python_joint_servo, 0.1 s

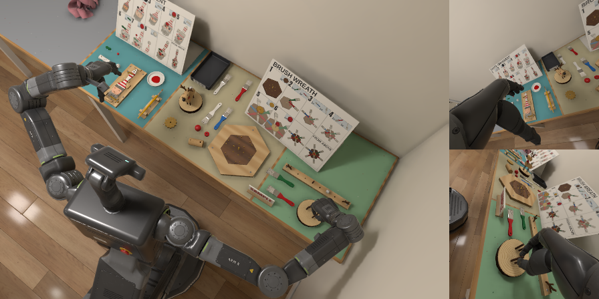R joints 105 99 -87 66 121 -89 -79, 325 -651 82, 0 -2 -100, 68 74 -2, 0, tips 15 38 124, 17 55 125, 6 44 67, -10 41 60, -22 40 54. L joints 128 45 -59 107 -89 115 -120, 417 200 372, 0 0 -100, -100 0 0, 96, tips 15 12 123, 21 -106 124, 4 -106 125, -13 -107 122, -28 -104 102. Torso joints 179. Base. Camera -53 -425 1419, 35 14 -93, 37 -93 0
right.servo_j([1.830, 1.733, -1.527, 1.155, 2.117, -1.558, -1.382])
right.gripper.move(0.000)
right.move_thumb(0.015, 0.038, 0.124)
right.move_index(0.017, 0.055, 0.125)
right.move_middle(0.006, 0.044, 0.067)
right.move_ring(-0.010, 0.041, 0.060)
right.move_little(-0.022, 0.040, 0.054)
left.servo_j([2.227, 0.793, -1.028, 1.873, -1.554, 2.011, -2.089])
left.gripper.move(0.096)
left.move_thumb(0.015, 0.012, 0.123)
left.move_index(0.021, -0.106, 0.124)
left.move_middle(0.004, -0.106, 0.125)
left.move_ring(-0.013, -0.107, 0.122)
left.move_little(-0.028, -0.104, 0.102)
torso.move(0.179)
base.move(0.000, 0.000, 0.000)

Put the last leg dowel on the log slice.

right.servo_j([1.826, 1.734, -1.535, 1.156, 2.122, -1.549, -1.388])
right.move_thumb(0.016, 0.043, 0.123)
right.move_index(0.017, 0.051, 0.124)
right.move_little(-0.021, 0.040, 0.054)
